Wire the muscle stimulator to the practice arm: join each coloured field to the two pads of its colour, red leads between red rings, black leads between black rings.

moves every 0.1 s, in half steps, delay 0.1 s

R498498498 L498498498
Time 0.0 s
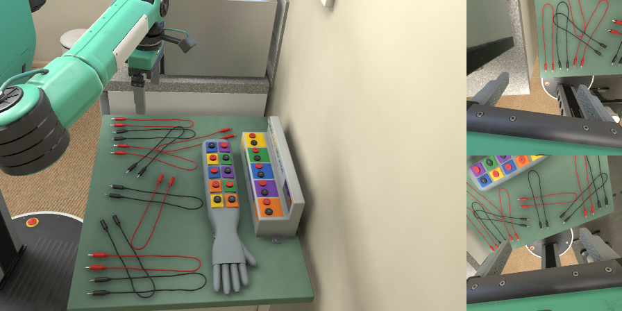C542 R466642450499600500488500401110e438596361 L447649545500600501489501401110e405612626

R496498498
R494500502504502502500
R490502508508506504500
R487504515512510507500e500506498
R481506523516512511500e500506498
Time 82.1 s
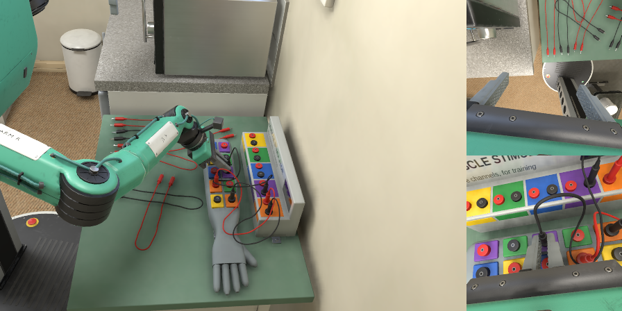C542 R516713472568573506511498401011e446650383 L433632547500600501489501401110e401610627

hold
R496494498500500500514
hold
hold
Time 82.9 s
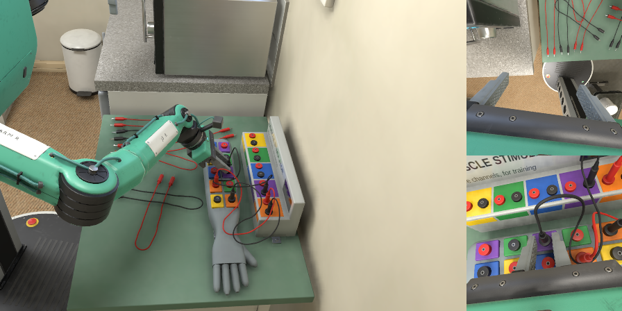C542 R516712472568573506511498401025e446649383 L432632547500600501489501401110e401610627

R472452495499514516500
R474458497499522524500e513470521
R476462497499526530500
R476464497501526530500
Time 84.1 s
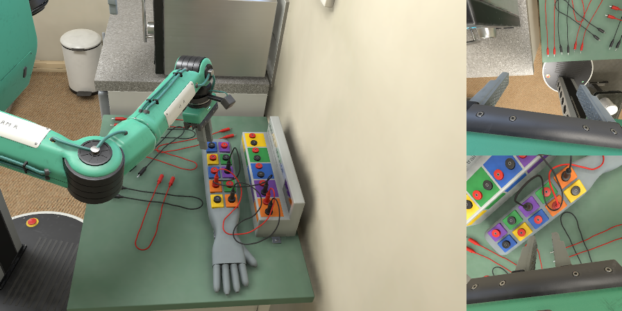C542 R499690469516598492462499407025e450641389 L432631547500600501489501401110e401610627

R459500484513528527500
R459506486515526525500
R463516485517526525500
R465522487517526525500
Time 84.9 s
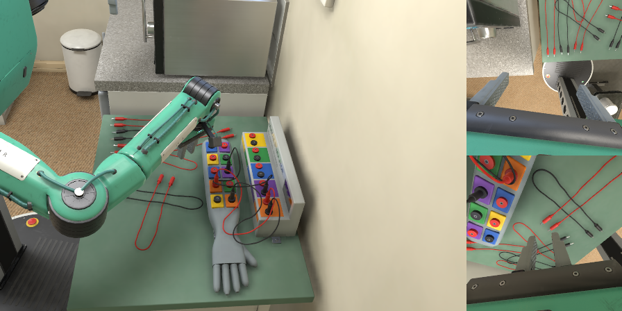C542 R486696465483597515432499427025e444653379 L432632547500600501489501401110e400610627

R480536493523526519500
R482538495525526519500
R484538497527526517500
R486538499527526515500e461546472
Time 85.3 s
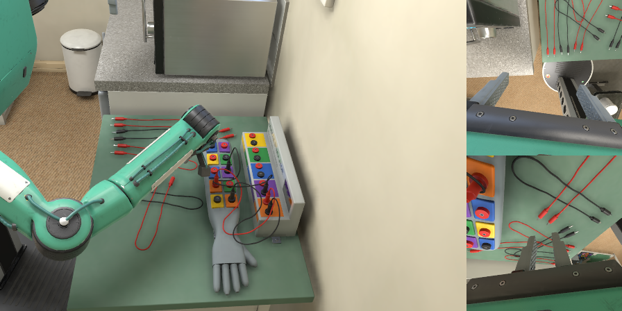C542 R481704464474590535419499441025e437664372 L432631547500600501489501401110e400610627

R488538500527526515500
R490538500527526513500
R492540504529526513500
R494538504528526511500
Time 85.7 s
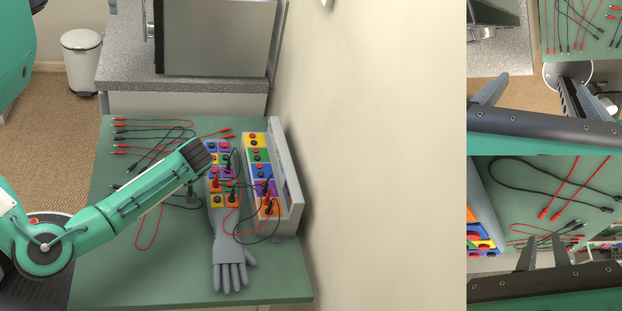C542 R479713464474577558409500459025e428674367 L432632547500600501489501401110e400610627

R496534504524522507500
R496524502520518505500
R498512502
R498504500504504500500
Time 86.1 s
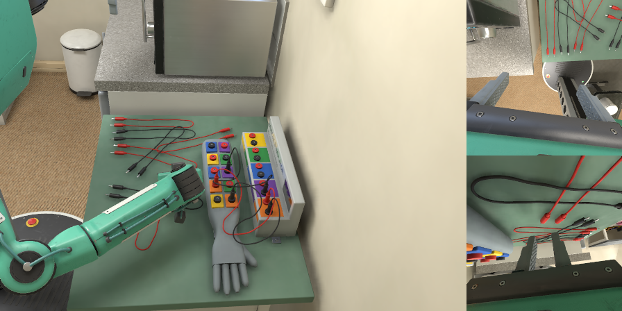C542 R478720465480565574404500474025e419684364 L432631547500600501489501401110e400610627

hold
hold
R491510512
R485524527500502500500
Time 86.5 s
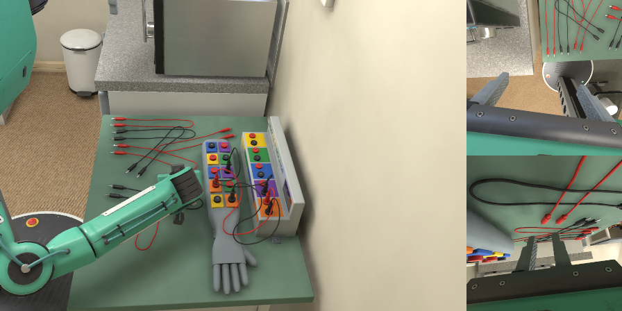C542 R478720465481564574403500474025e418685364 L432632547500600501489501401110e400610627

R483534535
R485534529500502500500
R489536520500502500500
R492532510
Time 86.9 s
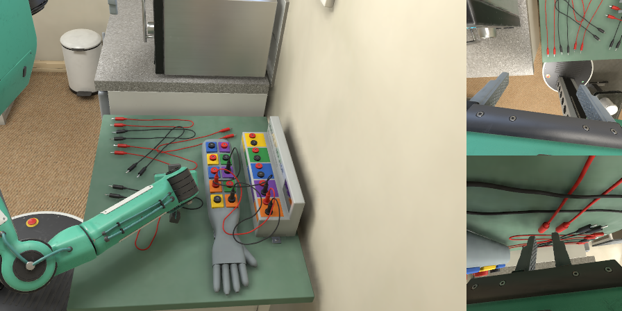C542 R475727472481564574403500475025e417688368 L432632547500600501489501401110e400610627

R496518502
R498506500
hold
hold
R498498498500500500475
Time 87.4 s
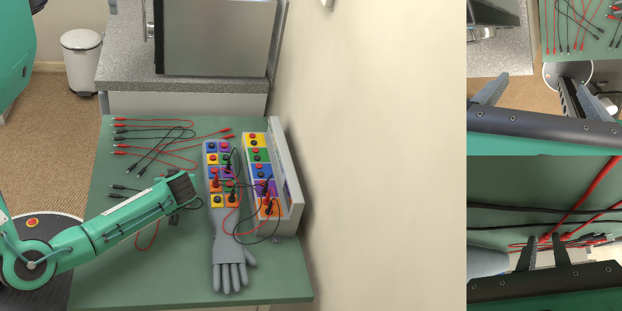C542 R475731473482564574403500476025e416690370 L432631547500600501489501401110e400610627

hold
hold
hold
hold
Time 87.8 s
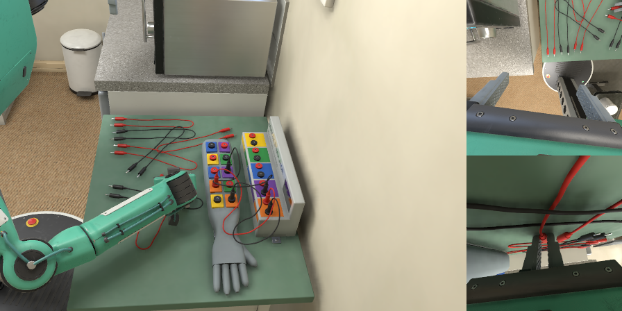C542 R475731473482564574403500476011e416690370 L432631547500600501489501401110e400610627

hold
R500470500492494496500
R502442500484488495500
R508424500476482493500
R512424500474478491500e567432515
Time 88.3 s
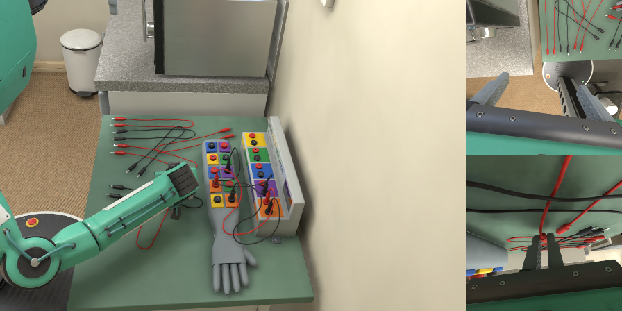C542 R476726473480569570404501472011e420687369 L432631547500600501489501401110e400610627

R520422497472476489500
R526426495471476487500
R530428495471478487500
R532428493471478485500
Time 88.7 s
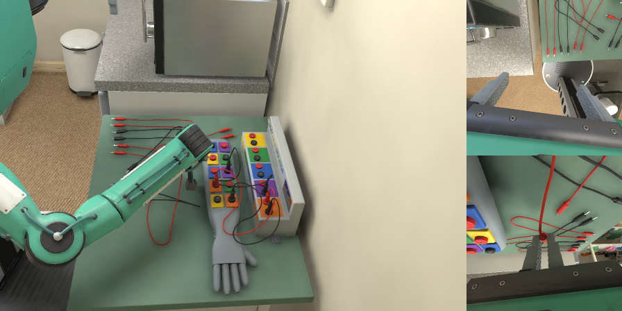C542 R479712473476581554409500459011e433672374 L432632547500600501489501401110e400610627

R536432493473476483500
R540436492473476481500
R546444490475478481500
R552452488475478481500
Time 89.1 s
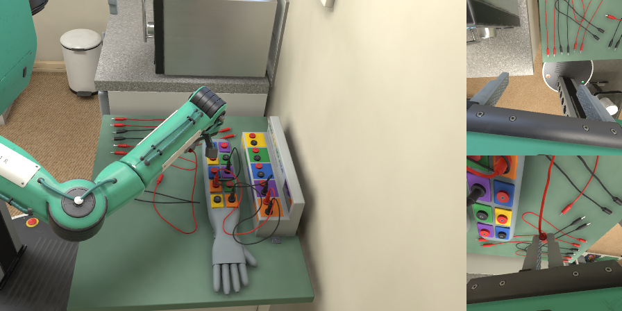C542 R488696471479593530418500442011e443657381 L432632547500600501489501401110e400610627

R557462486475478479500
R559470486477476477500
R561480485479476477500e520448537
R561486485479478477500
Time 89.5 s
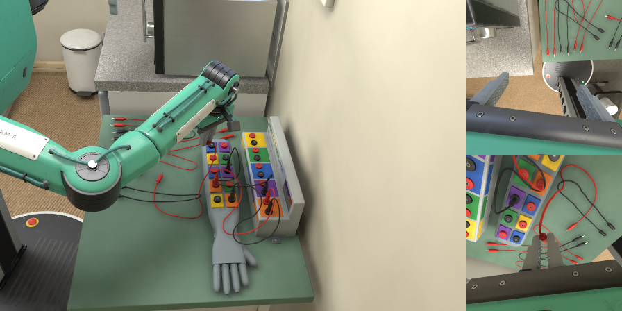C542 R500688469490599510429500429011e449645389 L432632547500600501489501401110e400610627

R563490483479478475500
R561494483481476473500
R561494483483476473500
R559494484485478473500
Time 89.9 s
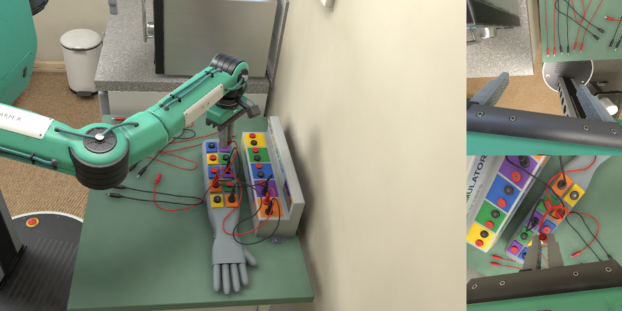C542 R514686466507600495442500418011e452637396 L432632547500600501489501401110e401610627

R559494482485478473500
R559496484485478471500e502482508
R557500484487478471500
R555504482489476470500
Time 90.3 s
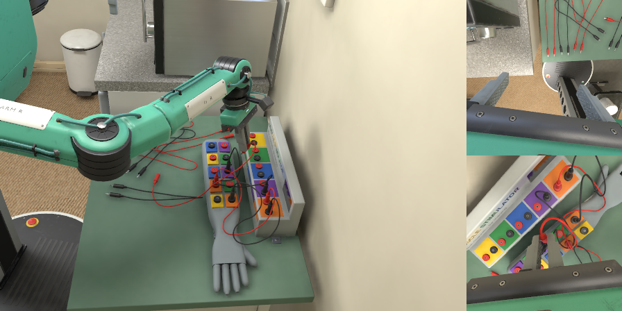C542 R525686463525596488455500411011e452633398 L432631547500600501489501401110e401610627

R551518482489476470500
R545532484491478468500
R531548487493478468500
R516556491495478470500
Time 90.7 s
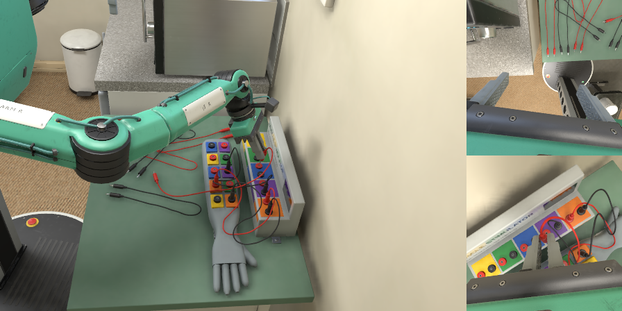C542 R537689460546587485471500404011e452635395 L432631547500600501489501401110e401610627

R504556498497484478500e491530482
R498548498497490486500
R496528500
R496510500500498498500
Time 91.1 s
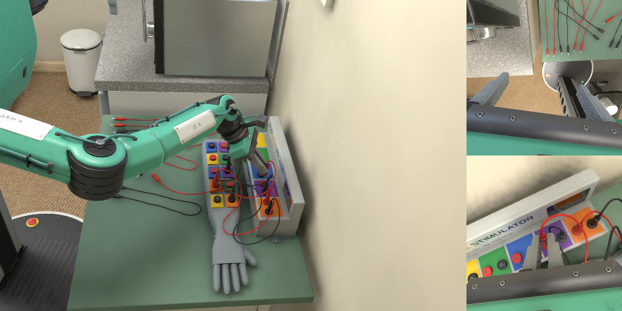C542 R541701459564576490484500401011e450641391 L432631547500600501489501401110e400610627

hold
hold
hold
hold
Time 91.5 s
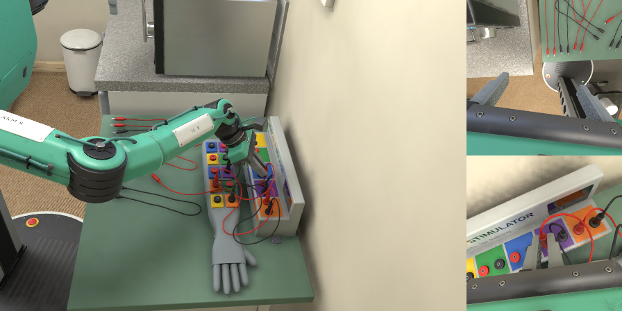C542 R541703459565576491485500401011e450642391 L432632547500600501489501401110e400610627

R496504498500500504500
R494508498502500506500
R494510500
R496510498
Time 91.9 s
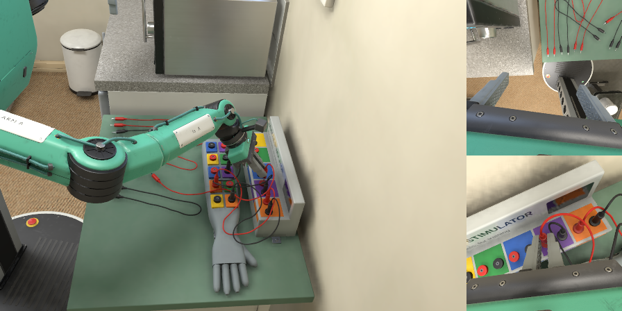C542 R540704459563577491485500401011e450642391 L432632547500600501489501401110e400610627

R498512498
R498512498
R498508498
hold
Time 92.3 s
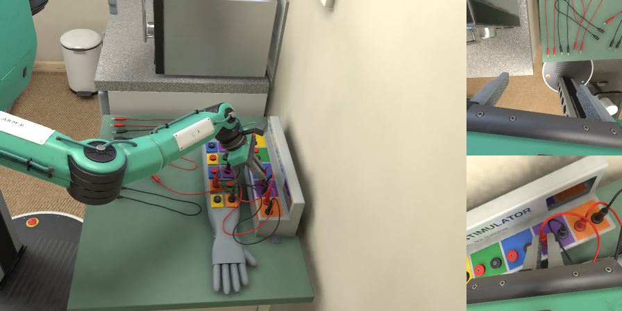C542 R540707459563577491485501401011e450644391 L432631547500600501489501401110e400610627

hold
R498510498
R498520498
R496526498
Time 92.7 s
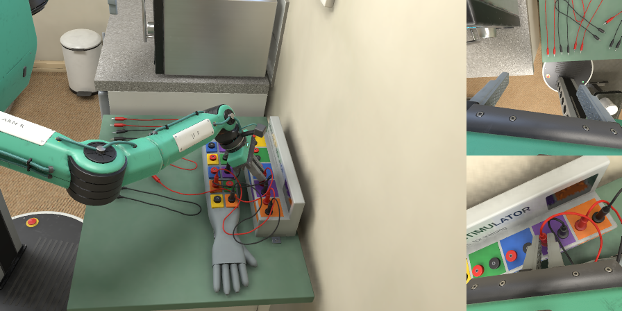C542 R540708459563577491485501401011e450645392 L432631547500600501489501401110e400610627

R496528498
R496526498
R496520496
R498508496
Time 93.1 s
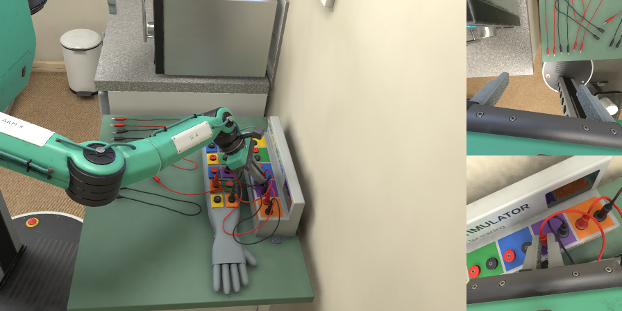C542 R540709459564576491485501401011e449646392 L432631547500600501489501401110e401610627

R498496496e504490504
R498494498
hold
R496492498
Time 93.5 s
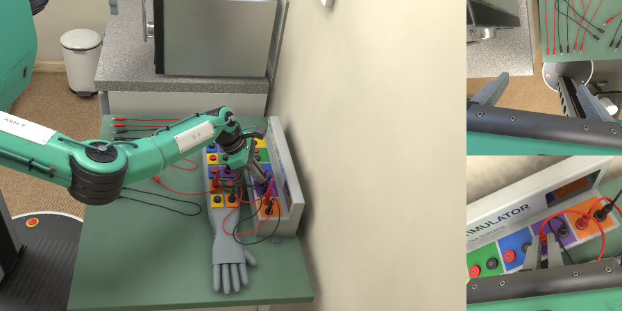C542 R540709459562578491485501401011e450645392 L432632547500600501489501401110e401610627

hold
R496492498500500500514
hold
hold
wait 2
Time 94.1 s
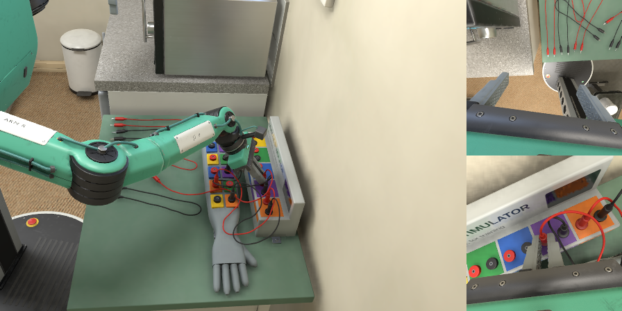C542 R540709459562578491485501401011e450645392 L432632547500600501489501401110e400610627

hold
R496496498
R486478501500502502500
R474454501500504506500
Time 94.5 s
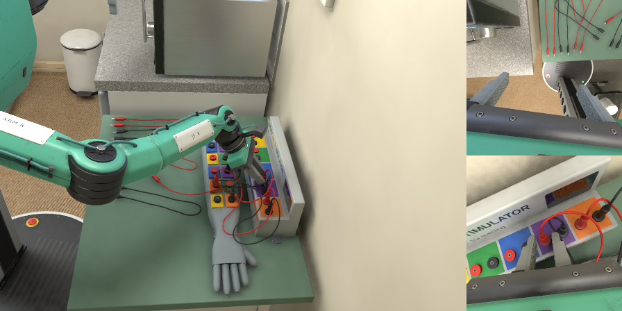C542 R540708459562578491485501401025e450644392 L432631547500600501489501401110e400610627

R462440502503508518500
R454442502505512528500
R446448504507516534500
R440456506507516534500e506476510
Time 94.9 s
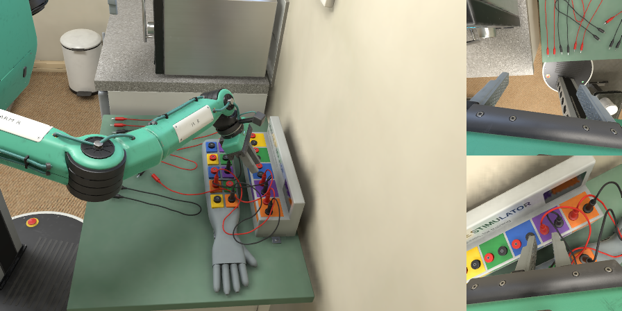C542 R533698460553584490480501402025e450639390 L432631547500600501489501401110e400610627

R434466507509516534500e504480504
R430474505509516534500
R428482505511516534500
R426490505511516534500
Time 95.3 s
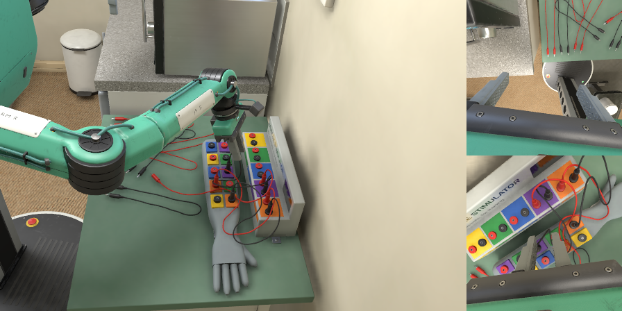C542 R520691462530595490468500405025e451635390 L432632547500600501489501401110e401610627

R424496505513518533500
R424500507515518533500
R426504507515516533500
R426510505515516531500e491528484
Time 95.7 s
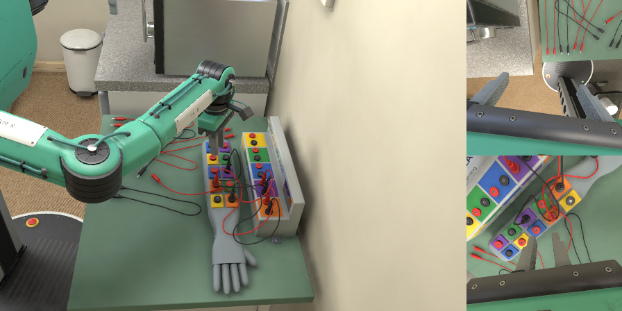C542 R505689463506600498457501410025e450639387 L432631547500600501489501401110e401610627

R428514505517516531500e487530477
R428518507519516531500
R430524505519516529500
R434530505519516529500
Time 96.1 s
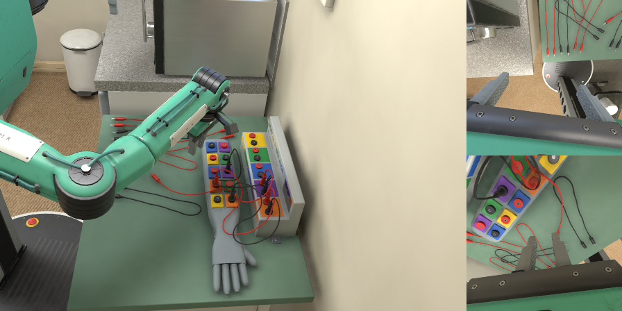C542 R490692465484598511446500416025e447645382 L432631547500600501489501401110e400610627

R438540505521516529500
R444546506521516527500
R452552506523516527500
R458558508523516527500
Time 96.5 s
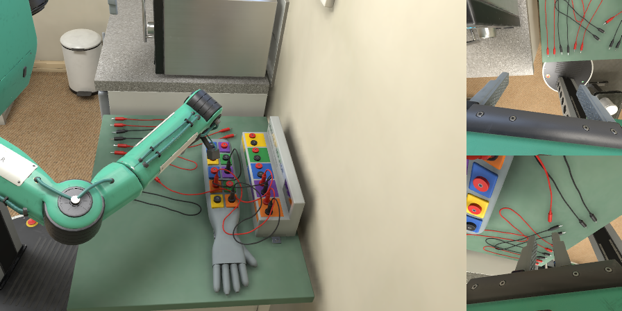C542 R478700466467590527437500423025e441658376 L432631547500600501489501401110e400610627

R466564505523516525500
R472564507525516523500
R482556507523512519500
R490544504517510515500
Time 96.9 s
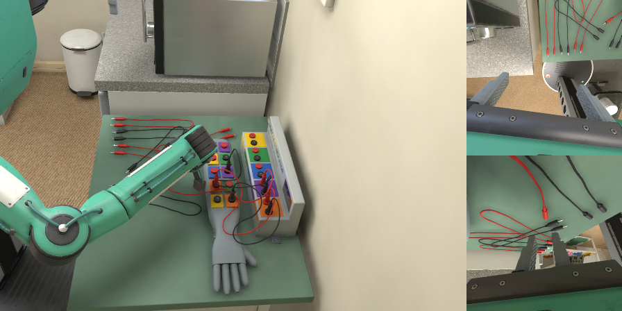C542 R471713468455577546428500430025e433672373 L432631547500600501489501401110e400610627

R494524502508506508500
hold
hold
R486510511e500502504
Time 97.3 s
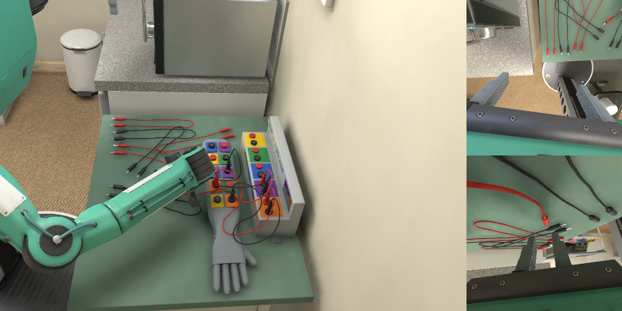C542 R469720469453570554425500434025e429677373 L432632547500600501489501401110e400610627

R475524521e496510508
R471536523e493518512
R473538521
R481536515
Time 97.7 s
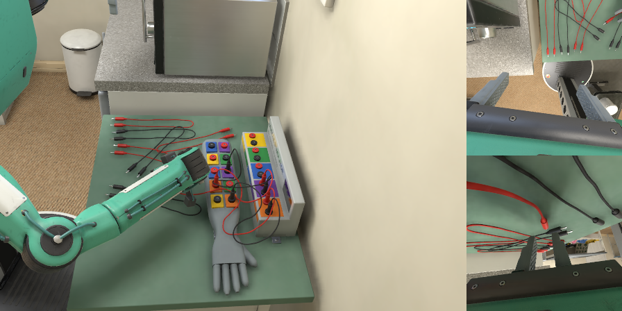C542 R466724473453570554425500434025e428679374 L432632547500600501489501401110e400610627

R488532508
R494520502
hold
hold
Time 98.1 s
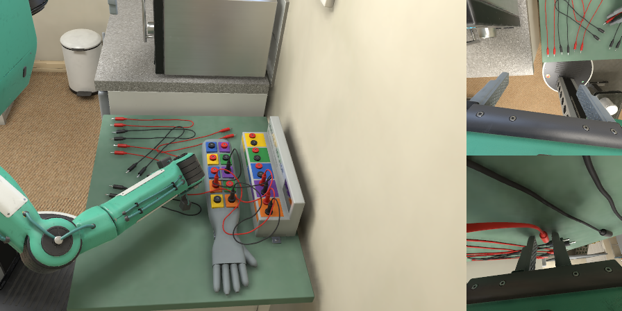C542 R463731475453570554425500434025e427683376 L432632547500600501489501401110e400610627

R498498498500500500475
hold
hold
hold
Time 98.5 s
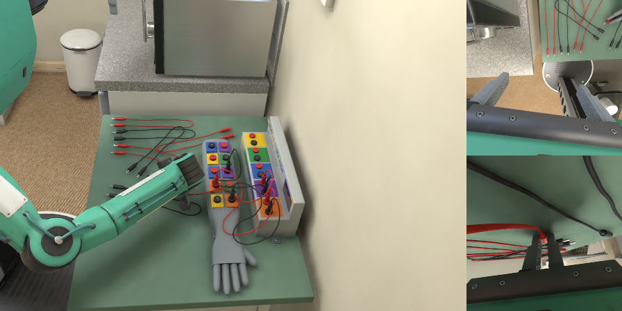C542 R463731475453570554425500434011e427683376 L432631547500600501489501401110e400610627

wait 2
R500474500494494494500
R502448502487488487500
R508430506481484481500
R514430509479482477500
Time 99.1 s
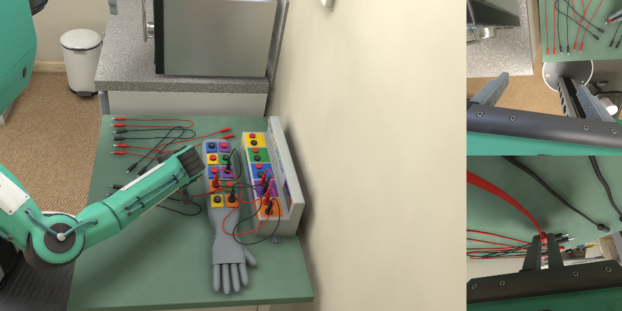C542 R463726475454574549428500431011e430679377 L432631547500600501489501401110e400610627

R523432513477480475500
R529436515479478475500
R535440515479480473500e548430542
R537444517481480473500
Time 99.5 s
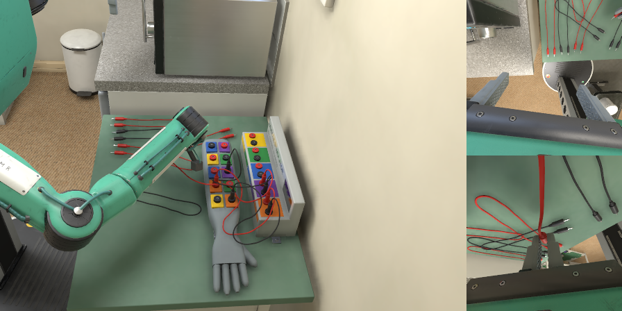C542 R468712478462588530438500421011e439667382 L432632547500600501489501401110e400610627

R541444518481480471500
R541448520483480471500
R541450520483480471500
R541454520485480471500
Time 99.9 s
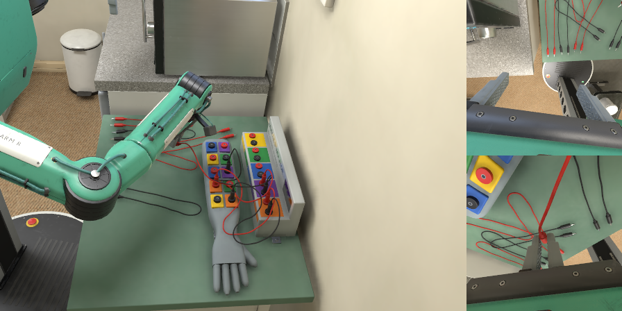C542 R477701482478597513451500413011e447653392 L432632547500600501489501401110e401610627

R545454520487480469500
R545458522489480468500
R547464522489480468500
R549468522489480466500
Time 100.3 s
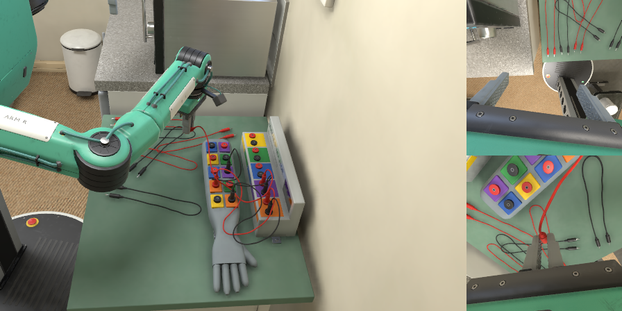C542 R487692487498600501464500407011e451642400 L432632547500600501489501401110e401610627

R549474522491480466500e507462532
R551480522493480466500e505468528
R551488522493480466500e503472524
R551494524495480466500
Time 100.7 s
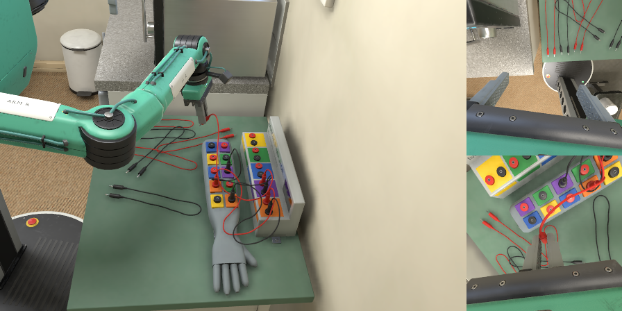C542 R498687492522597495478500402011e453634407 L432631547500600501489501401110e401610627

R551502522497480466500
R547514520499480466500
R537530517499480466500
R529544513499480466500
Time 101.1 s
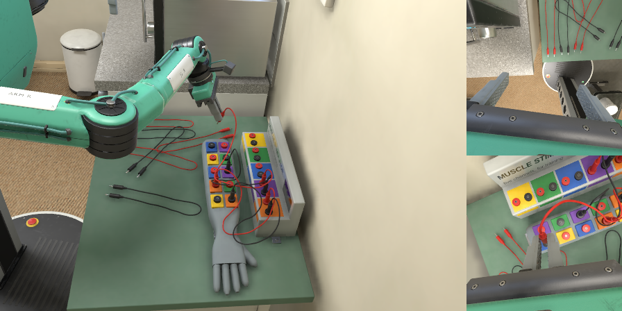C542 R509688497545589497493500400011e453632410 L432632547500600501489501401110e401610627

R516554507501480466500
R504556502503482468500e495534484
R496554500503486476500e496530488
R496546498501490484500
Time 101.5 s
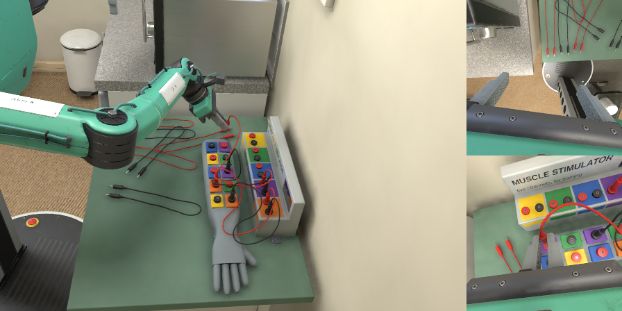C542 R513699499565576504507500400011e452639408 L432631547500600501489501401110e401610627

R496528498
hold
hold
R496504500
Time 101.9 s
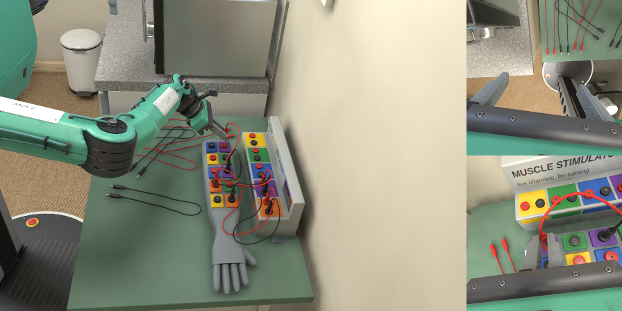C542 R513706499570571508511500401011e452642407 L432631547500600501489501401110e401610627

R496512500
R496514500
R496510498
R498510498
